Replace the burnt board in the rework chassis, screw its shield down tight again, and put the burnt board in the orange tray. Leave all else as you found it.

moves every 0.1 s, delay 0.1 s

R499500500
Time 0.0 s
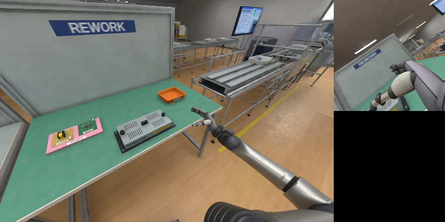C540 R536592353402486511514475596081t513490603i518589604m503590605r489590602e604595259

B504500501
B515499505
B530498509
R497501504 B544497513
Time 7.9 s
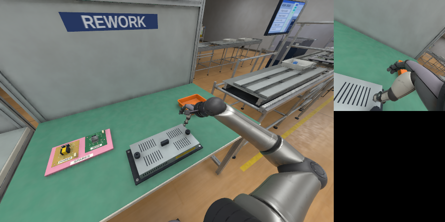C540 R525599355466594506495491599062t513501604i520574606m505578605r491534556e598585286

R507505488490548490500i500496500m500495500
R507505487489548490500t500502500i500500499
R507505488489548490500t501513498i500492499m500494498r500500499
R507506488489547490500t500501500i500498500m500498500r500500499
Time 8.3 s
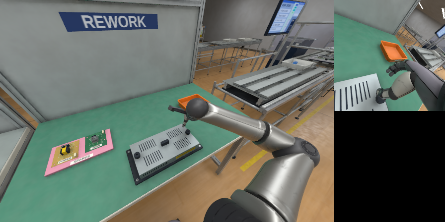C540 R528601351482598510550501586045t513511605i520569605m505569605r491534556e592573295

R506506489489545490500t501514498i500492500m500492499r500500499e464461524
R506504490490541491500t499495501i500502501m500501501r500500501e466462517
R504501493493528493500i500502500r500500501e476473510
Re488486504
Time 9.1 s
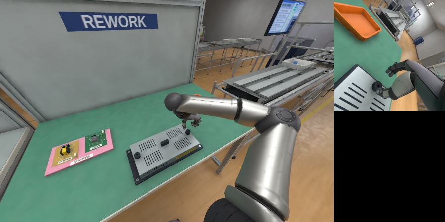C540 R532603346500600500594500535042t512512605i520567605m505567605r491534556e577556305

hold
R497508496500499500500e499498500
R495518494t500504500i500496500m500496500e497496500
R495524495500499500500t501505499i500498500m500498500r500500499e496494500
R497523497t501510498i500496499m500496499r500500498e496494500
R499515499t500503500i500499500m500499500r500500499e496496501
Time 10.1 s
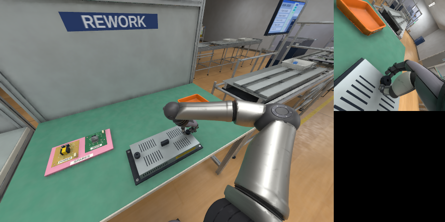C540 R531612345500600500593500536028t513521604i520561605m505562604r491534554e575553305

Ri500489500m500489500
Rt500502500i500500499m500501500
Rt500511498i500500499m500500499r500500499
Rt501517496i499497498m500497498r500500497
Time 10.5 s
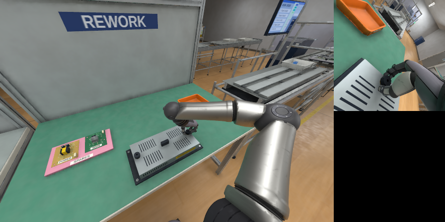C540 R531612345500600500593500536023t513519605i520554605m505555605r491534555e575553305

R499499499500498500500t501520494i499493498m500493497
R500499499500492500500t501517495e504498496
R501499499500484500500r500500498e508498492
R501499499500477500500r500500498
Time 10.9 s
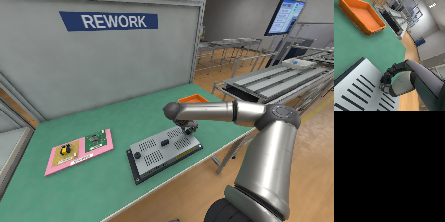C540 R531612345500600500592500539019t513524604i520555605m505555604r491534552e576553305

R501499499500470500500r500500498
R501499500500459500500r500500498e534530482
R500500500500447500500e544556476
R499500499501440500500t500517495r500501498
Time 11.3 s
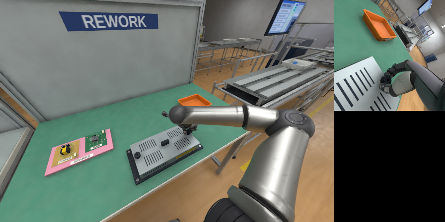C540 R531612345500600499573501568019t514524604i520554604m506555604r491534550e583556300

R500499499501437500500e537585466
R500499500501437500500
R501499500501437500500r500501499
R501499500501437500500
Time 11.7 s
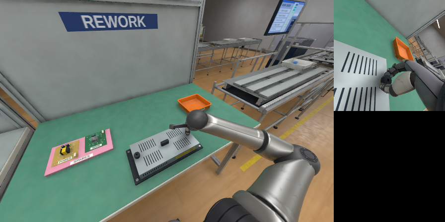C540 R530612345500600499507501600018t513524604i520555605m506556604r491535548e596583289

R500500500501437500500
R500500501501437501500e502507492
R500500501501437501500
R499499501500437501500
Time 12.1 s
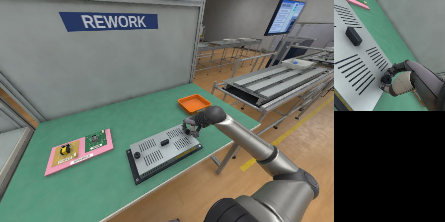C540 R531612345501600499436501577018t514525604i520555605m506556604r491536548e598595282

R499499501500437501500
R499499500500437500500
R499499500500437500500
R499499500500437500500
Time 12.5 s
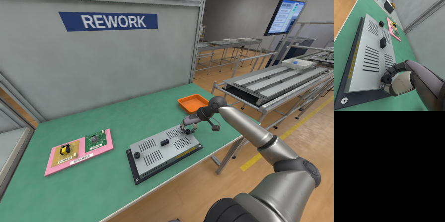C540 R531612345500600500401500511018t514525604i520556605m506556604r491536548e597586288

R499499500499437500500
R499500500500437501500
R499500500500437501500
R499499499500437501500
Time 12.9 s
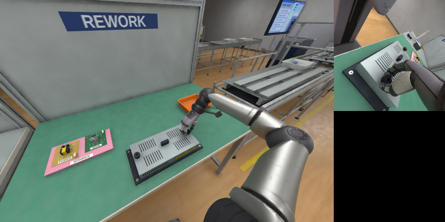C540 R531612345501600500421500438018t513525604i520556605m506557604r491536548e587566300

R498499499500439500500
R498499499500448500500
R499499499500459500500t500511497i499495499m500494499r500500499
R500500498500475500500t500504499i500498500m500498500r500500499
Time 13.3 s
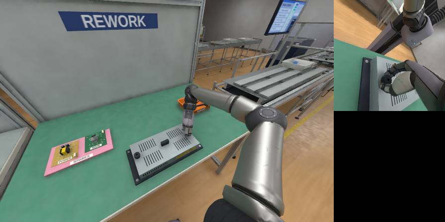C540 R531612345500600500483500401018t513525604i520555605m506556604r491536548e573558309

Rt500499500i500501500m500501500r500500501
Rt500498500i500502500m500503500r500500501
Rt499498500i500504500m500504500
R499499499501500500500t499497500i500505500m500505500
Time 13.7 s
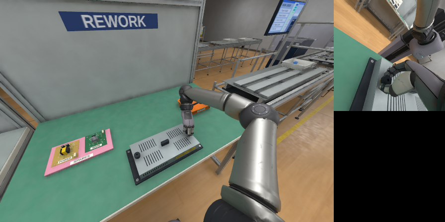C540 R531612345500600499505499400022t514522605i520556605m506557605r491536548e570557310

Rt499494500m500503500r500499503
R499499500r500499504
R500499500500502499500t500497500r500499505
R499499500500512499500i500501501r500499504
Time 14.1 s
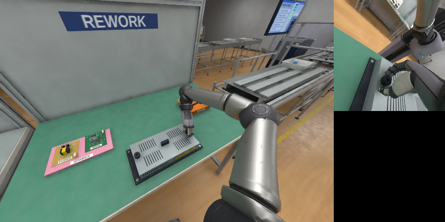C540 R531612345499600500505500400031t513517605i520561605m506562605r491535550e570557310

R499498499500525500500r500499503
R499498499501543500500i500501500r500499502
R500499499501556500500
R500499499500564500500r500500501
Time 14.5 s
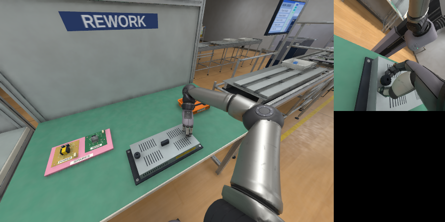C540 R531612345500600500479500402033t513516605i520562606m506562605r491534554e573558309

R500499499500567501500
R500499499500568501500
R498499498499568501500
R498499499499567501500e531567465
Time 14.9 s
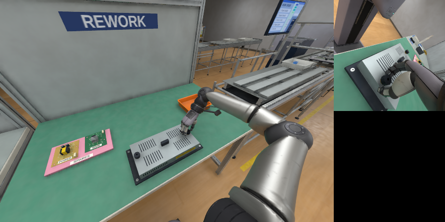C540 R531612345501600501415501448033t513516605i520562605m506562605r491534555e589567298

R497499499500568501500
R500499500500569500500
R500499500500569500500
R500499500500568500500
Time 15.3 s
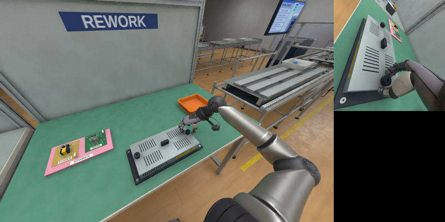C540 R530612345501600500404501527033t513516605i520562605m506562605r491534555e597589286

R499499500500568501500e501507494
R499499500501568501500
R499499500501568500500
R499499501501568500500
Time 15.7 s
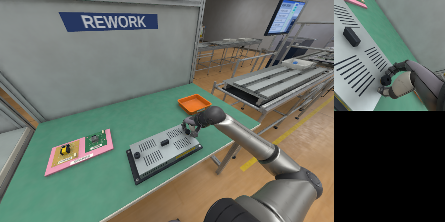C540 R531612345500600499455501589033t513516605i520562605m506562605r491534555e598593283

R498499501501568500500
R499499501501569500500
R499499500501567500500
R499499500501557500500
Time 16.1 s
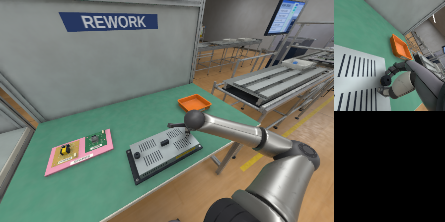C540 R530612345500600499536501593033t513516605i520562605m506562605r491534555e592574295

R499498500501544500500t500505500i500497500m500497500e467464521
R499498500500526500500t500512500i500489500m500489500
R500499499500511500500i500489500e491486502
R500499499500492500500t500502499i500499500m499500500
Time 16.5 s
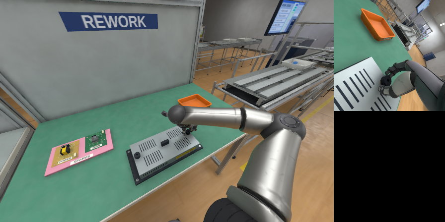C540 R531612345500600500581500558025t513521605i520559605m506558605r491534555e581559303

R500499499500476500500t500506497i500502499m499500498r500500499
R500500499500458500500t501513496i499499499m499498498r500500497
R500500499500444500500t500512497i499497499
R500499499500435500500t500512497m500496499
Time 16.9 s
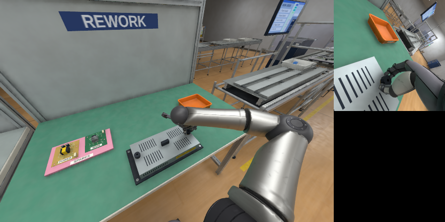C540 R531612345500600499567501574020t514523604i520556605m505556604r491534554e586561300

R500499500501432500500t499513496i500496499r500500498e531583461
R499499500501431500500m500495498r500500498e519569463
R500499501501432500500t498515495i499493498m500493498r500500498
R500499501501432500500r500500498
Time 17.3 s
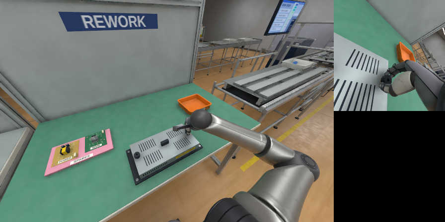C540 R530612345500600498493502600018t515525604i520556605m505556604r491534551e597587288

R500499501501432501500r500501498
R500499501501432502500r500501498
R500499501500432502500
R499499501500432501500
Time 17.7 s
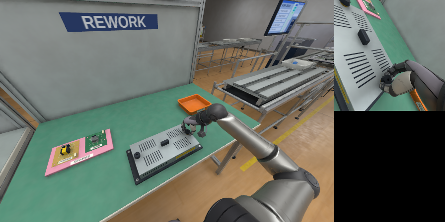C540 R531612345501600499421501562018t515525604i519555605m504555604r491534549e598594283

R499499501500431501500r500501499
R499499501500431501500
R499498501500432500500
R499498501500432500500
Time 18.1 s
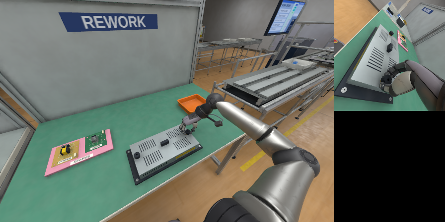C540 R531612345500600500402500483018t515525604i519555605m504555604r491535548e594578292

R498498500500432500500t497514496r500501499
R498499500500432500500
R498499500500434500500
R498499499499443500500
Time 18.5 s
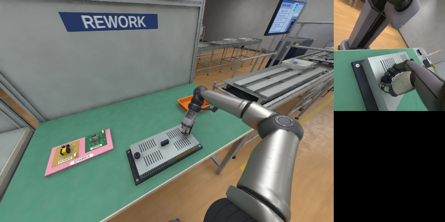C540 R531612345500600501446501416018t514525604i519555605m504556605r491536547e580560305

R498499499499456499500t498511497i500495499m500494498
R498499499499473499500t499504499i500498500m500498500
R499499499500487499500t500499500i500501500m500501500
R499499499t500498500i499502500m500502500
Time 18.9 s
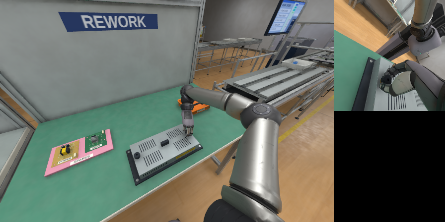C540 R531612345499600500501500400018t514524604i520555605m504555605r491537547e569556310

Rt499497500i499503500m500504500
Rt499496500i500504500m500505500
Rt499495500i500505500r500499504
Ri501503500r500497505
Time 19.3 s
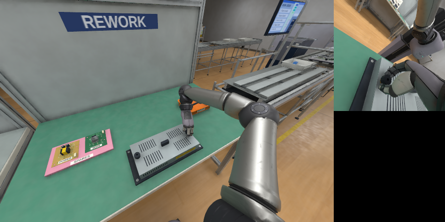C540 R531612345500600500505500400025t514521604i519559605m504559605r491537547e569556310

Rt499497500m501501500r500498505
Rm501501500r500499505
R500499499
Rr500500503
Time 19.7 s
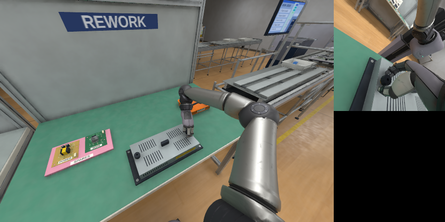C540 R531612345500600500505500400032t513517604i520562605m505562605r491534552e569556310

hold
hold
R500499499500511500500
R500499499500525500500
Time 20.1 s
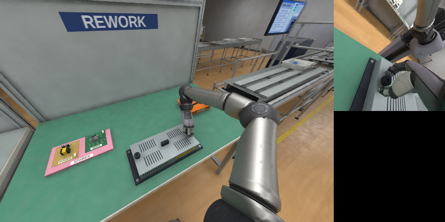C540 R531612345500600500504500400032t513517604i520562605m505562605r491534555e569556310

R500499499500544500500
R500499499500557500500
R500499499500565500500e544523473
R500499499500567500500
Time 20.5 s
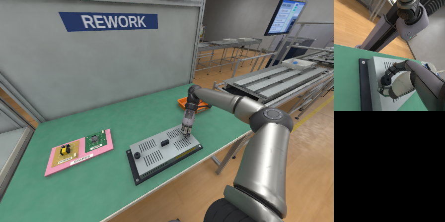C540 R531612345500600500452500412032t513517604i520562605m505562605r491534555e576558307

R499499499500567500500
R497499498500567501500
R497500498500567501500e532570463
R498499499500568501500
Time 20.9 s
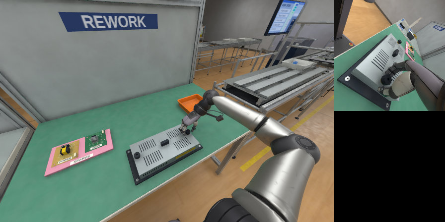C540 R531612345501600500403501476032t513517604i520562605m505562605r491534555e592572295

R500499500499569500500
R500498500500569500500
R499499500500569500500
R500499500501568500500
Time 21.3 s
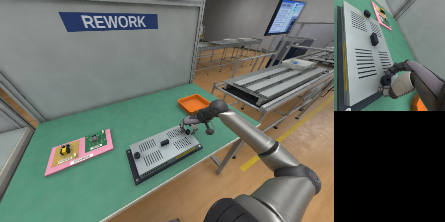C540 R531612345501600499417501555032t513517604i520562605m505562605r491534555e598592284

R499499500501568501500
R499499501501568501500
R499499501501568501500
R499499501500568500500
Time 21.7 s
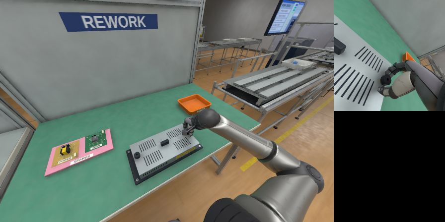C540 R531612345500600499485501599032t513517604i520562605m505562605r491534555e598589284

R499499500500569500500
R499499500501567499500
R499499500501557499500
R499499500501544499500t500504500i500497500m500496500e468463521
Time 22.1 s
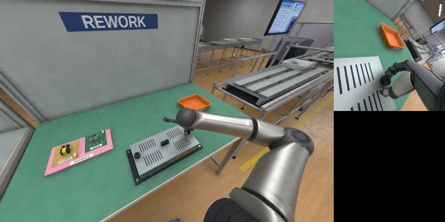C540 R531612345500600499562501579032t513517604i520562605m505562605r491534555e589569298

R499499500501527500500t500512500i500489500m500489500
R500498499501511500500i500489500m500489500e491485502
R500498499500492500500t500503500i499500500m500499500
R500499500500476500500t500507497i499501499m500500498r500500498
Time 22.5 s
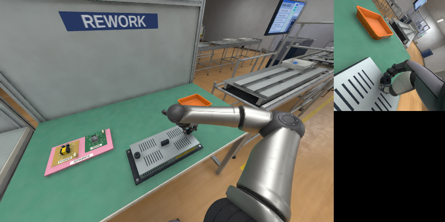C540 R531611345500600500583500556020t513522605i520554606m506555606r491534555e581559303

R500500499500458500500t501514495i499498498m499497497
R500499499500444500500t501516494i499495498m499495497r500500497
R500499499500435500500t500517495i499493498m500494498
R500499500500432500500t499515496r500500498e532579460
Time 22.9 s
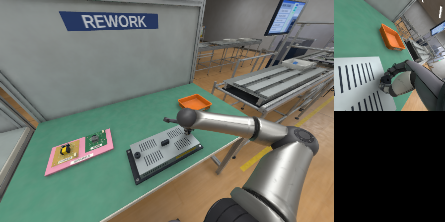C540 R531612345500600499544501590019t515524604i519555604m505555604r491534553e590567297

R500499500501431500500t498515496r500500498
R500499500501431500500r500500498
R500499500501431501500r500500498
R500499500501431501500
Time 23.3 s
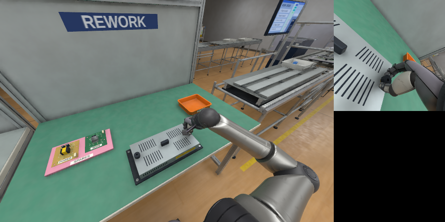C540 R530612345501600498463502593018t515524604i519555604m505555604r492534551e598591285

R500499501501431501500t498514495m500493498r500501498
R500499501501431501500
R500499501501431501500
R500498500500432501500r500501498
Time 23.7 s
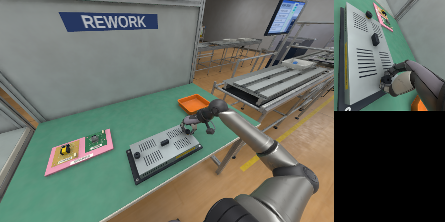C540 R531612345501600499406501534018t514524604i519555604m506556604r491535548e598592285

R500498501500432501500
R499498501500432501500
R499498501500432501500
R499499500500432501500
